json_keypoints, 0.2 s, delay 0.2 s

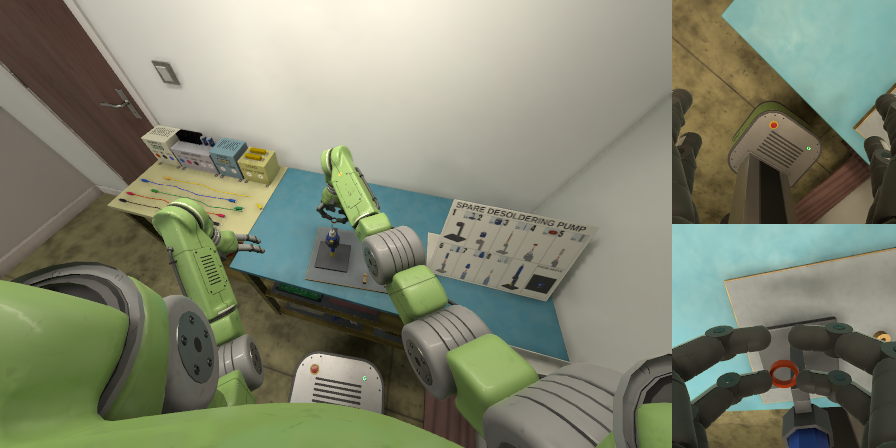R 595 87 152, 1 2 -100, -18 -98 -2, 10, tips 18 -15 129, 18 11 128, -18 16 130, -18 -17 130. L 371 361 186, 18 -2 -98, 60 -79 13, 126, tips 18 74 147, 18 -74 147, -18 -74 147, -18 74 147. Base. Camera 106 13 807, 57 9 -82, 15 -99 0
{"right": {"points": [594.1, 85.1, 272.2, 597.9, 102.1, 152.5, 592.6, 72.6, 151.9], "thumb": [18.4, -15.3, 128.6], "index": [18.4, 10.7, 128.3], "middle": [-18.4, 15.9, 130.2], "ring": [-18.4, -16.6, 130.3]}, "left": {"points": [349.3, 363.8, 304.2, 414.1, 302.9, 195.5, 327.0, 418.7, 176.8], "thumb": [18.4, 74.0, 146.6], "index": [18.4, -74.1, 146.5], "middle": [-18.4, -74.1, 146.5], "ring": [-18.4, 74.1, 146.5]}, "base": [0.0, 0.0, 0.000]}

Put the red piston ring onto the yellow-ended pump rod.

{"right": {"points": [554.3, 82.6, 358.5, 557.1, 99.5, 238.9, 553.1, 70.2, 238.3], "thumb": [18.4, -15.4, 128.6], "index": [18.4, 10.1, 128.2], "middle": [-18.4, 11.2, 127.7], "ring": [-18.4, -11.2, 127.7]}, "left": {"points": [349.2, 363.9, 304.5, 414.3, 303.2, 195.8, 327.1, 419.0, 177.2]}, "base": [-0.1, 0.1, 0.000]}
